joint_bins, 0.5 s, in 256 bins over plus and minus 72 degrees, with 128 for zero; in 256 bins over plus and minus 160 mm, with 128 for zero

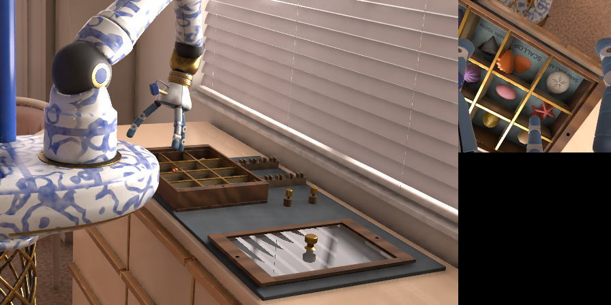R joints -27 50 24 90 -13 65 -35, 356 313 110, -32 -18 -93, -3 98 -18, 142, tips 0 -82 146, 71 41 147, -71 41 147. Torso joints 539. Base. Camera -324 -1386 614, 44 86 -27, 90 -44 7

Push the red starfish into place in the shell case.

124 127 125 127 140 119 155 255 128 128 128 128 128 128 128 128 128 128 128 128 128
